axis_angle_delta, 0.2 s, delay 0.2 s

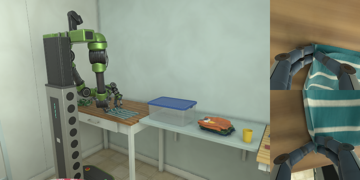R 401 101 796, 0 -11 -99, -4 -99 11, 0, tips 0 -8 141, 12 8 144, -12 9 144. L 582 100 796, 0 -2 -100, 12 -99 2, 1, tips 0 7 141, 12 -10 144, -12 -10 145. Base. Camera -864 -1376 1400, 75 64 -20, 65 -76 -2

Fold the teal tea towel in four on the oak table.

right position: 0.0 0.0 0.1; rotation: 0.95 0.31 -0.11 0.5; thumb: 0.0 1.6 -0.8; index: 0.0 -1.2 -0.5; middle: 0.0 -1.4 -0.6
left position: -0.1 -0.1 0.1; rotation: -0.70 0.02 -0.71 0.7; gripper: 0.0; thumb: 0.0 -1.6 -0.8; index: 0.0 1.5 -0.6; middle: 0.0 1.6 -0.7
base: 0.0 0.0 0.0
